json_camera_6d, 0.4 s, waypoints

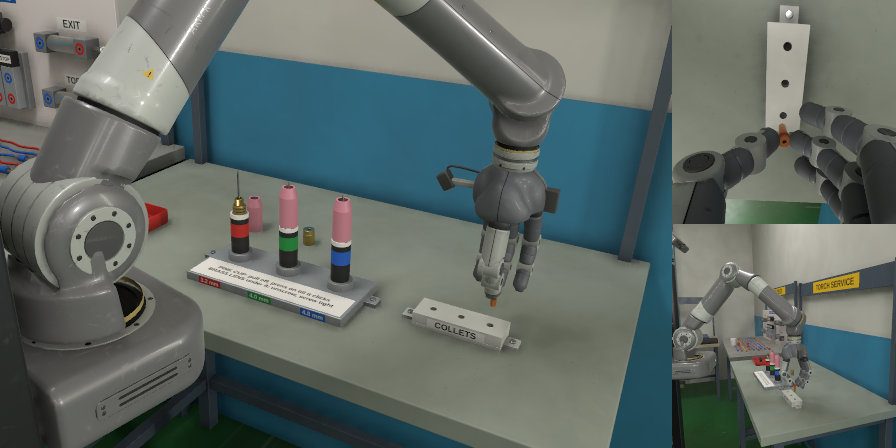R 234 79 974, -3 91 42, 46 -36 81, 8, tips 0 -16 176, 30 23 178, 0 15 179, -30 23 178. Camera 570, 3 -91 -41
{"arm": {"position": [0.234, 0.079, 0.974], "rotation": [-0.886, -0.219, 0.409, 0.463, -0.356, 0.812], "gripper": 0.008, "thumb": [0.000, -0.016, 0.176], "index": [0.030, 0.023, 0.178], "middle": [0.000, 0.015, 0.179], "ring": [-0.030, 0.023, 0.178]}}

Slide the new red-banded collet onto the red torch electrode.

{"arm": {"position": [0.170, 0.015, 0.983], "rotation": [-0.993, -0.076, 0.086, 0.110, -0.413, 0.904], "gripper": 0.000, "thumb": [0.000, -0.014, 0.175], "index": [0.030, 0.023, 0.178], "middle": [0.000, 0.011, 0.177], "ring": [-0.030, 0.024, 0.178]}}
